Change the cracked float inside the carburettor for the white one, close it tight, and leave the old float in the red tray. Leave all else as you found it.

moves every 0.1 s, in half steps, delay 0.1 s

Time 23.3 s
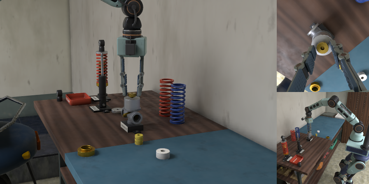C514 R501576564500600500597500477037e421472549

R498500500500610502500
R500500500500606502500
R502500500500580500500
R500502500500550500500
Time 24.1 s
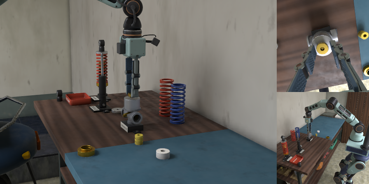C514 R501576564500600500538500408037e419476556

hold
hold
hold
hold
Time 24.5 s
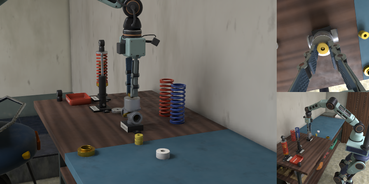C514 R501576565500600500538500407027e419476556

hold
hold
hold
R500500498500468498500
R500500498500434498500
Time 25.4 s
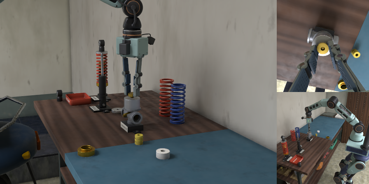C514 R501576565500600500580500439026e420473552

R500500498500390500500
R500500498498388500500
R500500498500390498500
R500500498500392498500
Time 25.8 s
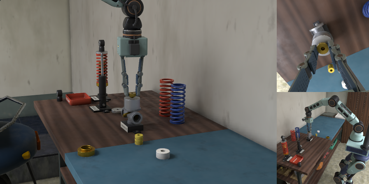C514 R501576565500600500598500519026e422472546

R500500500500388498500
R500500500500390500500
R500500500500390500500
R500500498500392500500
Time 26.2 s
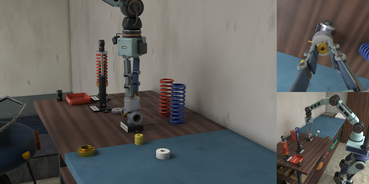C514 R501576565500600500543500590026e424471540

R500500498500390500500
R500500498500388498500
R500500500500390498500
R500500500498388500500
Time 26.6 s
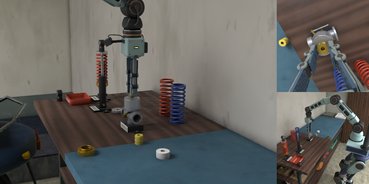C514 R501576565500600500463500593026e426470534

R500500500498390500500
R500500498500388498500
R500500498500392498500
R500500500498392498500
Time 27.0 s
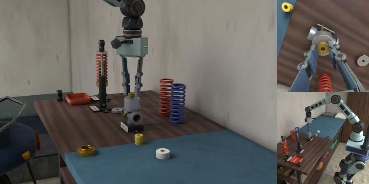C514 R501576565500600500406500533026e429471528

R500500500498388498500
R500500500500388498500
R500500498500392500500
R500500500500390500500
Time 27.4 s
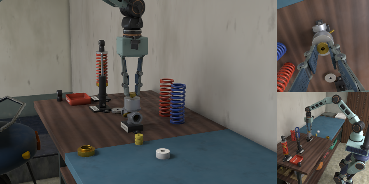C514 R501576565500600500412500453026e431472523

R500500500500388498500
R500500500500390498500
R500500500500388500500
R500500500500394500500
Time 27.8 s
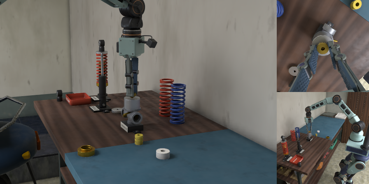C514 R501576565500600499466500406026e433474518

R500500500500422500500
R500500500500450500510
R500500500500476500500
hold
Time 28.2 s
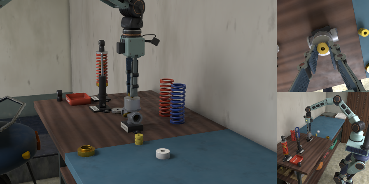C514 R501576565500600500536500407028e435476514

hold
hold
hold
R500500500500532500500
R500500500500566500500
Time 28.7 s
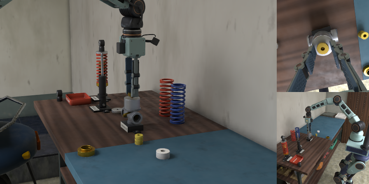C514 R501576565500600500538500408037e435477514

R500500500502590500500
R500500500502604500500
R500500500500610502500
R500500500500610502500
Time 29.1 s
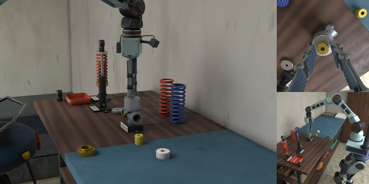C514 R501576565500600500477500403037e433474518

R500500500500610500500
R500498498500612500500
R500500500500610500500
R500500500500608500500
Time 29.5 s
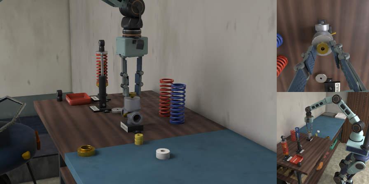C514 R501576565500600500412500453037e431472523

R500500500500610502500
R500500500500610502500
R500500500500608500500
R500498500500610500500
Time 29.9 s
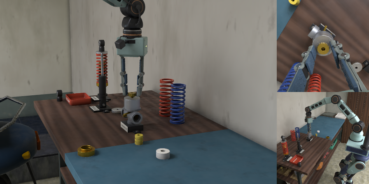C514 R501576565500600500403500523037e428471529

R500500500500610500500
R500500500500610500500
R500500500502612500500
R500500500502608500500
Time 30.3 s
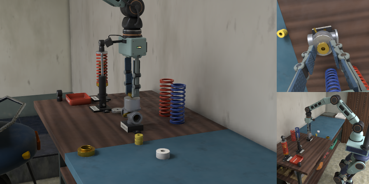C514 R501576565500600500462500592037e426470535

R500500500500610502500
R500500500500612502500
R500500500500612500500
R498500500500612500500
